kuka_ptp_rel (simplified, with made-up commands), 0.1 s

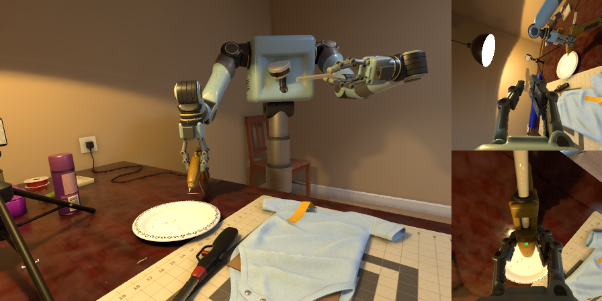R joints 32 26 75 24 -112 7, 497 -438 855, -9 2 -100, 25 97 0, 34. L joints 54 -9 48 80 -83 27, 638 -74 1105, 3 -100 -6, -27 5 -96, 9. Torso joints 469. Camera 1250 -423 1044, -98 11 -19, 12 99 -5

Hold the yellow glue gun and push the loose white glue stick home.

R: PTP_REL {A1 -2.08, A2 1.69, A3 6.02, A4 2.13, A5 1.17, A6 3.45}
R: GRIP(0.4)
L: PTP_REL {A1 -0.16, A2 -0.01, A3 0.37, A4 -0.04, A5 -0.04, A6 0.17}
L: GRIP(0.0)
